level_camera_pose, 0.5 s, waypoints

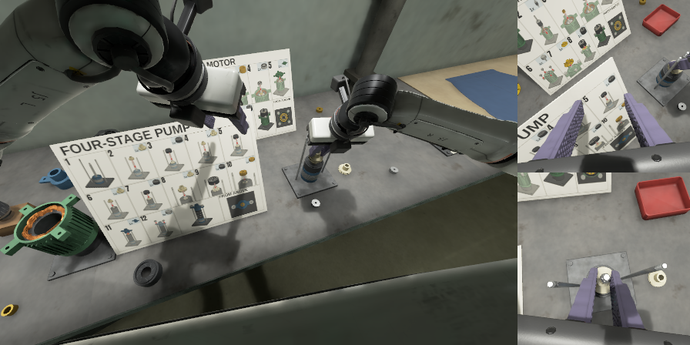R 174 399 386, -2 90 44, 100 0 4, 20. L -67 248 319, 15 82 55, 97 0 -25, 63. Base. Camera 529, 0 79 61, 100 0 0
R543600347498590544600500504020 L483562330515582555597500475063 B500500500

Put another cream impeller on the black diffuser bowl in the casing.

R543604347498590544600501504035
